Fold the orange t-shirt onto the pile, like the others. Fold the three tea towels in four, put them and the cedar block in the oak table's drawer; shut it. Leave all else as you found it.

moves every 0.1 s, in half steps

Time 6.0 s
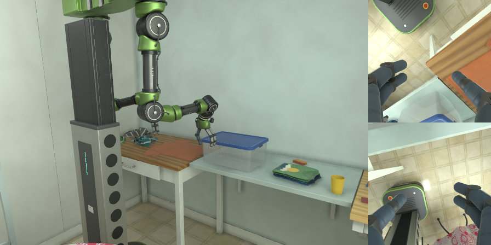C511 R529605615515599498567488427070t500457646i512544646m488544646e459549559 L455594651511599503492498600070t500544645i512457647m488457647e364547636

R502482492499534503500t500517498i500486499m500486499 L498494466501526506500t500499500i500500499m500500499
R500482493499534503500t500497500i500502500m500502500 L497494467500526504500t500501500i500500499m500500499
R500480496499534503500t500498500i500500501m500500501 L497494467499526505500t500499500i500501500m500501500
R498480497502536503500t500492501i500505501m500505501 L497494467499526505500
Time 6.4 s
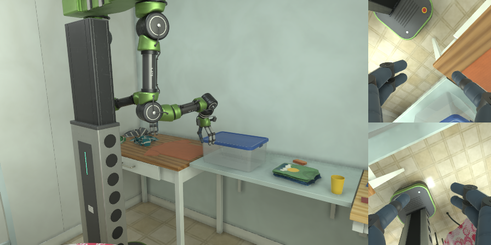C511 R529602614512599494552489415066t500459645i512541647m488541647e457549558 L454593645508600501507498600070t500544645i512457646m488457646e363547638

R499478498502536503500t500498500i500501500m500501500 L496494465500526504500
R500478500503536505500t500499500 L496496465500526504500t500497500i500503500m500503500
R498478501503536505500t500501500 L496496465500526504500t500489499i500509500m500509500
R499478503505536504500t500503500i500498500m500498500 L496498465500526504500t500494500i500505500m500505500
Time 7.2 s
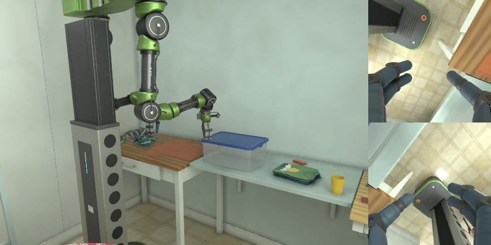C511 R529595615504600496513496401049t500468645i512534646m488534646e455549557 L453592634502600500536499593055t500536645i512464647m488464647e363547641

R497474511510536508500i500502500m500502500 L493498465499526505500
R496478509509528507500 L494500471500522504500
L496500481i500499500m500499500
hold
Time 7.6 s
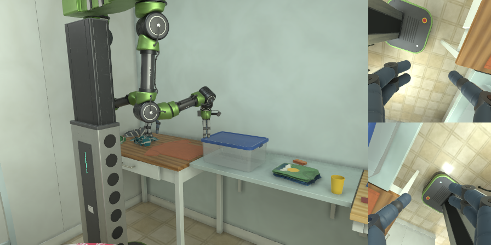C511 R529592617500600500499500400059t500462645i512538646m488538646e455548557 L453592630500600500546500589059t500539646i512463646m488463646e363547642

R498498501500502500500
hold
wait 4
L496498498
R498498497
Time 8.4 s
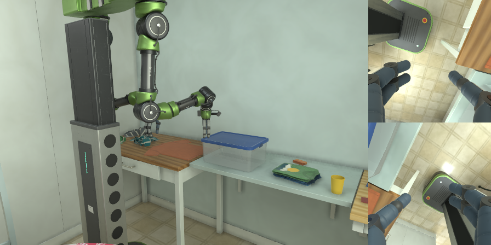C511 R529592617500600500498500400059t500462645i512538646m488538646e455548557 L453592630500600500547500588060t500539646i512462647m488462647e363547642

hold
hold
hold
hold
B500503499
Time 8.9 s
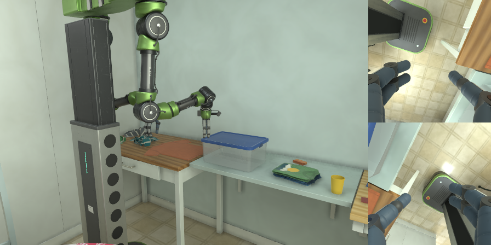C511 R529592617500600500498500400059t500462645i512538646m488538646e454548557 L452592630500600500547500588060t500539646i512462647m488462647e363547642

B501510496
B502521491
B503532486
B504542481
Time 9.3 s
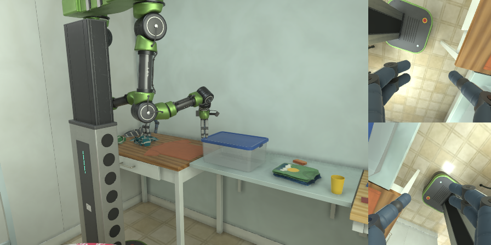C511 R525592619499600500496500400059t500462645i512538646m488538646e449548561 L449592633500600501549500587060t500539646i512462647m488462647e359547649

B505550478
B506557475
B506563473
R500500500 B507566471
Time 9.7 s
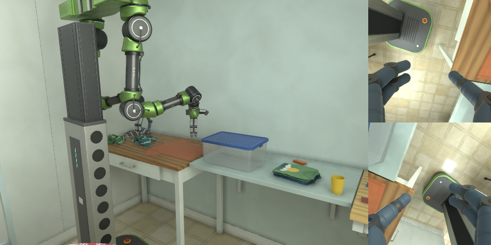C511 R511592629500600500489500401059t500462645i512538646m488538646e431548575 L436592648500600500555500584060t500539646i512462647m488462647e348547669

B507568470
B508568470
B507567471
B507563472
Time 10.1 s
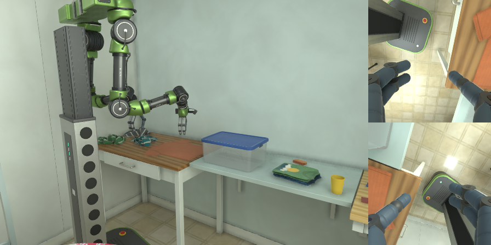C511 R497592639500600500482500402059t500462645i512538646m488538646e412548595 L424592665500600500561500579060t500539646i512462647m488462647e337547695

B506558474
B505551477
B504543481
B503533485
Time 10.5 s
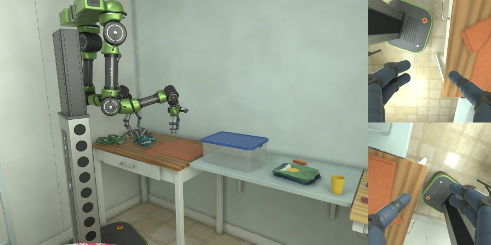C511 R484592652500600500474500403059t500462645i512538646m488538646e398548611 L413592683500600500567500574060t500539646i512462647m488462647e330547716

B502523490
B501513495
B504506498
B513506500
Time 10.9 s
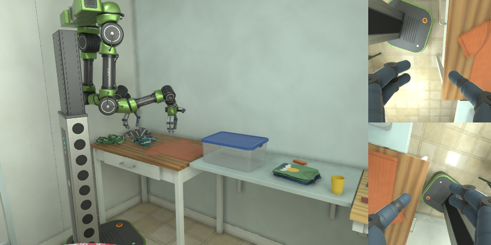C511 R481592655500600500472500404059t500462645i512538646m488538646e394548616 L411592688500600500568500573060t500539646i512462647m488462647e329547723

B526512500
B539519500
B549524499
B554526500
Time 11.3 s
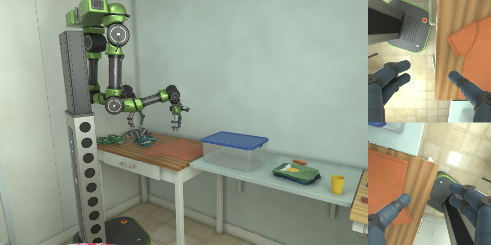C511 R489592667500600501472501404059t500462645i512538646m488538646e402548629 L419592699500600501568499573060t500539646i512462647m488462647e336547736

B553526500
B548523500
B538518499
B526512499
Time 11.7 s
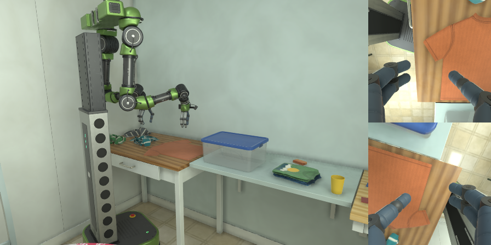C511 R501592689500600499472499404059t500462645i512538646m488538646e413548649 L431592721500600500568500573060t500539646i512462647m488462647e348547755

B511505500
hold
hold
hold
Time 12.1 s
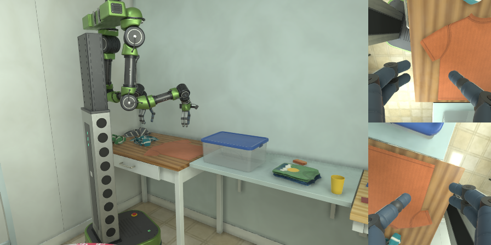C511 R502592690500600500472500404059t500462645i512538646m488538646e414548651 L432592722500600500569500573060t500539646i512462647m488462647e350547758

hold
hold
hold
hold
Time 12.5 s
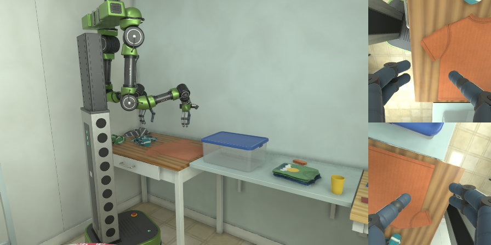C511 R503592690500600500472500404059t500462645i512538646m488538646e415548651 L433592723500600500568500573060t500539646i512462647m488462647e350547758

hold
hold
hold
R499506498e500506500 L499506498e500506500
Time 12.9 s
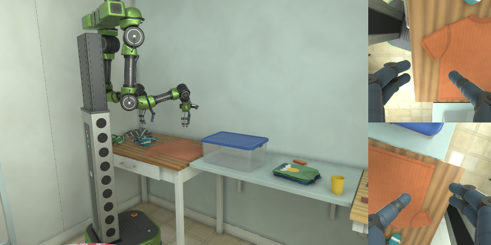C511 R502592690500600500472500404059t500462645i512538646m488538646e415548651 L432592722500600500568500573060t500539646i512462647m488462647e350547758

R500518500e500520500 L500518500e500520500
R500536500e500536500 L500536500e500536500
R498550501e500548500 L498552501e500548500
R498564501e499554498 L498564501e498554501
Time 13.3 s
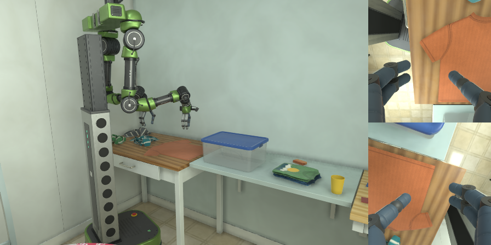C511 R503597690500600500472500404059t500462645i512538646m488538646e415553651 L433597722500600500568500573060t500539646i512462647m488462647e350552758

R497562499e500556500 L497564499e498556501
R497562499e500556500 L497562499e498556501
R497556499e500556500 L497556499e500556500
R498556501e500556500 L498556501e500556500
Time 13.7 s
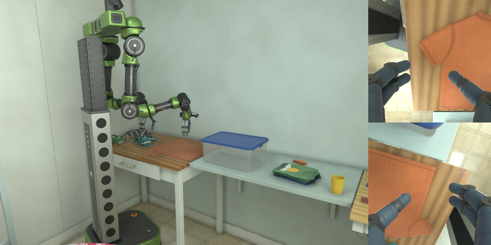C511 R502606690500600500472500404059t500462645i512538646m488538646e415562651 L432606722500600500568500573060t500539646i512462647m488462647e350561758

R498554501e500556500 L500554500e500556500
R500552500e500556500 L499554498e500556500
R499552498e500556500 L499554498e500556500
R499552498e500556500 L497552499e500556500
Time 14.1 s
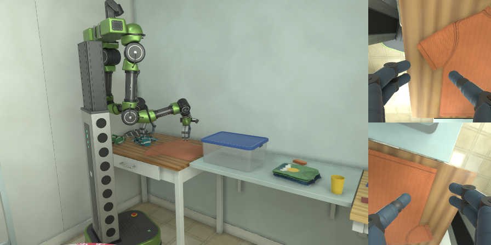C511 R502616690500600500472500404059t500462645i512538646m488538646e415571651 L432617722500600500568500573060t500539646i512462647m488462647e350570758

R497550499e500556500 L497548499e500556500
R497540499e503554501 L498538501e502554499
L497524499
hold
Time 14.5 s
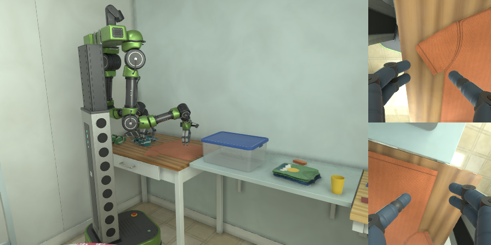C511 R502624690500600500472500404059t500462645i512538646m488538646e415580651 L432624722500600500568500573060t500539646i512462647m488462647e350579758

hold
hold
R500528504500508500500t500501500i500499500m500499500 L495528503t500497500i500502500m500502500
R501554509500514500500t500509499i500493499m500493499 L492552507t500487498i500509499m500509499
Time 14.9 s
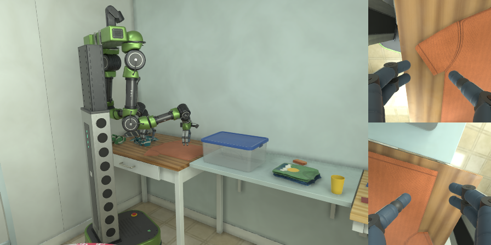C511 R503624690500600500471500404059t500462645i512538646m488538646e415580651 L432624722500600500568500573059t500539646i512462647m488462647e350579758

R500572512500520500500t500503500i500497500m500497500 L490572511500498500500t500497500i500502500m500502500
R498574513500522500500t500505500i500495500m500495500 L492572510t500484496i500513498m500513498
R500568512500522500500t500503501i500496501m500496501 L491568508t500500501i500502501m500502501
R499562510499522498500t500504500 L491562505t500490498i500507499m500507499
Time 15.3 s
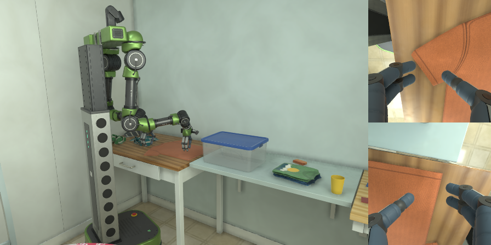C511 R503636692499600500460500408048t500468645i512533646m488533646e414580650 L431636724500600500568500573037t500526644i512472646m488472646e348578759

R500554507501522497500t500504500i500495500m500495500 L493556504500498500500t500503502i500500501m500500501
R499548505501522497500t500504500i500495500m500495500 L495548503t500491498i500508499m500508499
R499542503502516499500t500511497i500492498m500492498 L497540502t500504502i500499501m500499501
R498536501t500502500i500497500m500497500 L498534501t500504501
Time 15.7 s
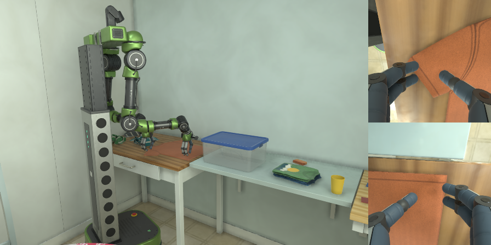C511 R503645693500600500450500414036t500474645i512527646m488527646e413580650 L430645725500600500567500574031t500523644i512475646m488475646e347578759

R497530499t500512497i500490498m500490498 L498530501
R499524498t500496502i500501501m500501501 L500526500
R499522498 L499522498t500501500
R500518500t500493502 L499518498
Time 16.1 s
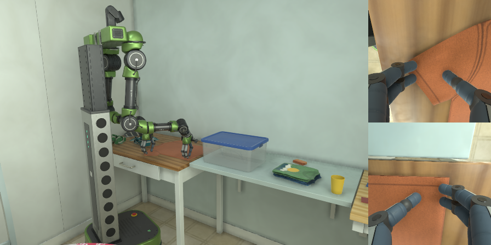C511 R503649693500600500448500414030t500476645i512524646m488524646e414580650 L430649725500600500567500574040t500529645i512472647m488472647e348579759

R498516501 L497516499
R498512501 L498514501
R497510499 L500510500
R497508499 L500510500
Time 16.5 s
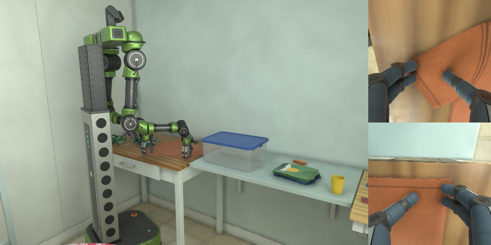C511 R503651694500600500448501414035t500474645i512525647m488525647e414580650 L430651725500600500567500574040t500529645i512472647m488472646e348579759

hold
Ri500501500m500501500
hold
Rt500499500
R497508499
hold
Rt500504499i500497500m500497500 Lt500495499i500504499m500504499
R499506503t500516495i500488497m500488497 L501508502t500482494i500514496m500514496
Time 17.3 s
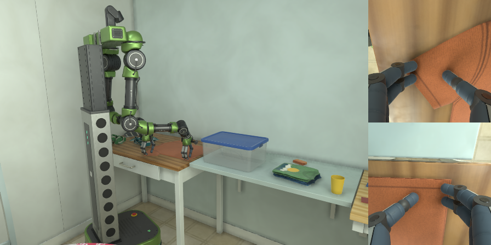C511 R503651694500600500448501414033t500475645i512525646m488525646e414580650 L430651725500600500567500574037t500527645i512473646m488473646e348579758

R500506504t500530487i500477492m500477492 L502506503t500468486i500525491m500525492
R503504505t500539476i500467485m500467485 L503504505t500460477i500533486m500533487
R503502505t500530481i500473488m500472487 L504500507t500471483i500527489m500526489
R503498505t500517491i500482493m500481492 L503498505t500486494i500517494m500516494
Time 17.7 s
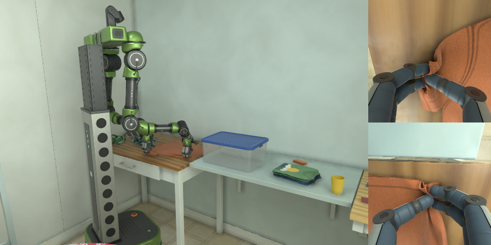C511 R504652694500600500448500414000t500497636i512508641m488509641e415580650 L431652726500600500567500574000t500502635i512493641m488493640e348579758

R503498505t500512496i500487496m500486495 L503498505t500491498i500512497m500512497
R503498505t500510497i500488497m500487496 L503500505t500494500i500509498m500509498
R503500505t500515493i500484493m500483493 L503500505t500497502i500506499m500506499
R503502505t500513494i500485494m500484493 L503500505t500501503i500503500m500503500
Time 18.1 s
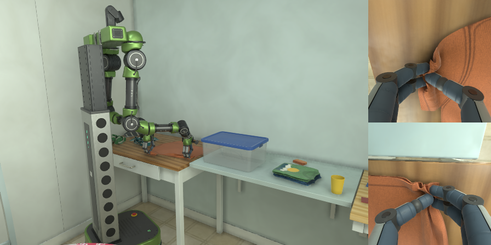C511 R504652695500600500448500414000t500497638i512508643m488509644e416580650 L432652726500600500567500574000t500502638i512492644m488492644e348579758

R501502506t500518489i500481490m500480490 L505500504t500503503m500502500
R501502506t500518490i500481491 L503502505t500505504i500502500m500501501
R501502506t500524483i500475486m500474485 L503502505t500499501i500506498m500505499
R504502507t500525482i500474485m500473484 L503502505t500495498i500508497m500507497
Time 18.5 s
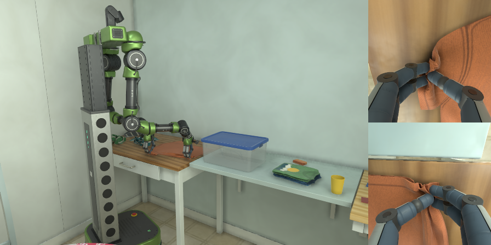C511 R505652696500600500448500414000t500498639i512508644m488509644e416580650 L432652727500600500567500574000t500505641i512492645m488492644e348579757

Rt500526481i500473485m500472484 L504502507t500485492i500515493m500514494
R501502506 Lt500481489i500518491m500517492
R500502504 L503502505t500473480i500526485m500525486
Ri500473484 L503502505t500471477i500528483m500527484
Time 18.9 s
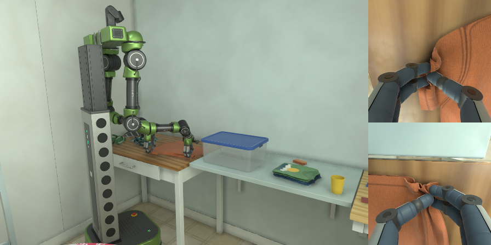C511 R505652697500600500448500414000t500497639i512507644m488508644e417581651 L433652728500600500567500574000t500504641i512493644m488494644e348579757

L503502505t500470477i500528483
Lm500526484
hold
hold
R500500500497500502500 L501490502498500501500
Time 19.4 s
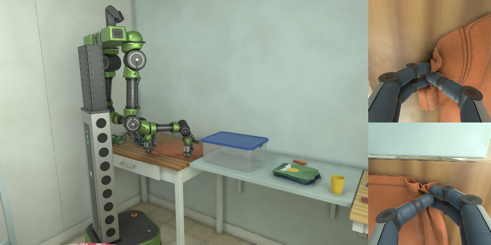C511 R505652697500600500448500414000t500497639i512507644m488508644e417581651 L433652728500600500567500574000t500503640i512494644m488495643e348579757

R501492502493500504500 L502468503493500504500
R502486503490500506500 L507446508491500508500
R503480505489500509500 L510434513489500509500
R504478507487500510500 L514432520489500509500
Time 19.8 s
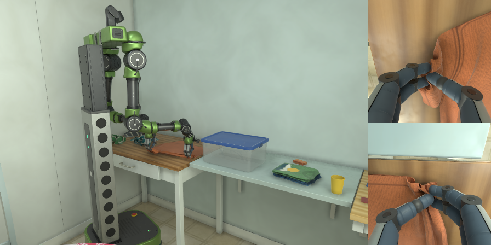C511 R506650698497600496449495414000t500497639i512507644m488508644e420581651 L434645729497600496567505574000t500503640i512494644m488495643e347579756

R505478509487502510500 L518434526489500509500
R505482509491502508500 L517446525491500508500
L512466516
L504484507
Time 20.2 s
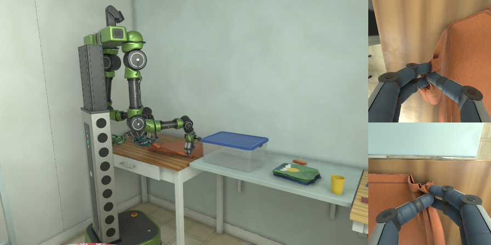C511 R506647699492599490448488415000t500497639i512507644m488508644e424581653 L437636733492599490567513574000t500503640i512494644m488495643e348579753

Li500528483
hold
hold
R499498498
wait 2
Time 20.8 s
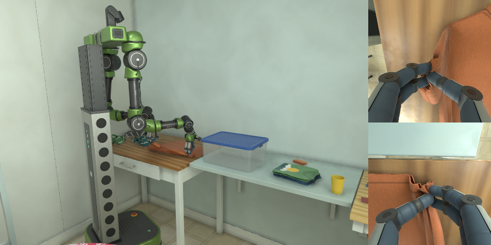C511 R507647699492599490448487415000t500497639i512507644m488508644e424581653 L437635733492599490567513574000t500503640i512494644m488495643e348579752

R498498501497500502500 L504492507497500502500
R499498503495498503500 L510482513495500503500
R502498503493498504500 L517476520493500504500
R502500503493500504500 L520474525493500504500
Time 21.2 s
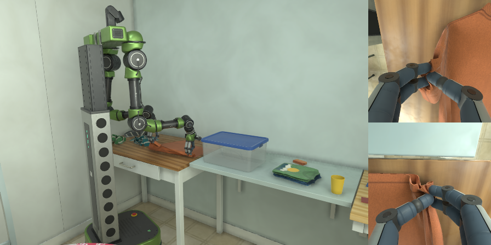C511 R507647699491599488449485415000t500497639i512507644m488508644e425581654 L439633735490599488566515573000t500503640i512494644m488495643e349579751

R502498503492500507500 L522478529494500506500
R503498505492500507500 L523482531492500507500
R503496505492500507500 L524486532492500507500
R503498505492500507500 L526490536491500505500
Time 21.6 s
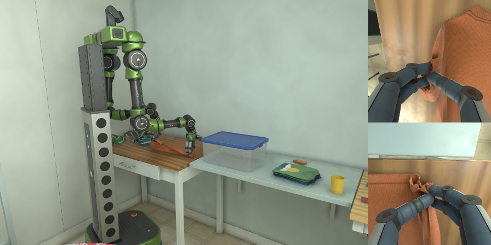C511 R507647700487598484450479416000t500498639i512507644m488508644e429581655 L443630740487598484566521572000t500503640i512494644m488495643e354580748

R504496507491500505500 L530492538491500505500
R504498507490500506500 L531494540491500508500
R504498507490500506500 L532496542491500508500
R504498507491500508500 L531496540491500508500
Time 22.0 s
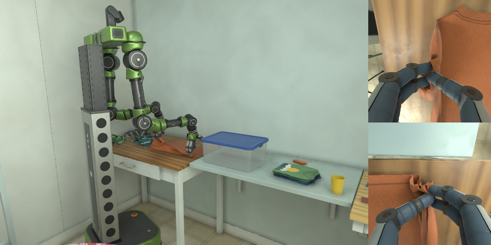C511 R508647701483596478451473417000t500498639i512507644m488508644e433581658 L448629746483596478565528571000t500503640i512494644m488495643e360581747

R504498507491500508500 L530500538491500508500
R504500507489500509500t500527481 L529504536491500508500
R504500507489500509500 L526510536491500508500
R504502507489500509500m500472483 L526516536490500506500
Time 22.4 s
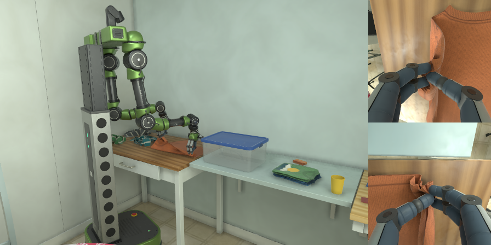C511 R509647702479594473452466419000t500498639i512507644m488508644e437580660 L453630752478594473563534569000t500503640i512494644m488495643e368581747

R504502507491500508500 L525522534490500506500
R503504505489500509500t500527480 L524526532491500508500
R503504505489500509500 L524528528491500508500
R503504505488500507500 L521530527491500508500
